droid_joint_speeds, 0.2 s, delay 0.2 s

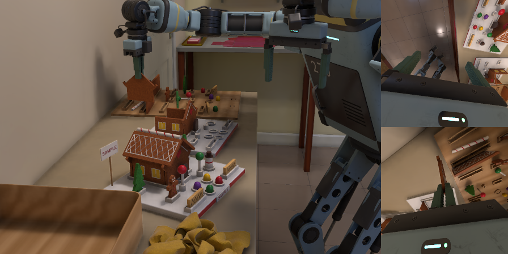R joints 110 40 -72 66 -99 103 66, 613 -350 158, 0 0 -100, -66 -75 0, 6. L joints 148 58 -100 118 -66 98 -80, 401 271 265, 0 0 -100, 64 -77 0, 110. Torso joints 433. Base. Camera 920 1105 501, -30 -89 -34, -95 32 -1

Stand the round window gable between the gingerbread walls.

[0.05, -0.15, -0.01, 0.19, 0.08, 0.03, -1.21, 0.93, 0.00, 0.00, 0.00, 0.00, 0.00, 0.00, 0.00, 0.00, 0.000, 0.000, 0.000, 0.00]
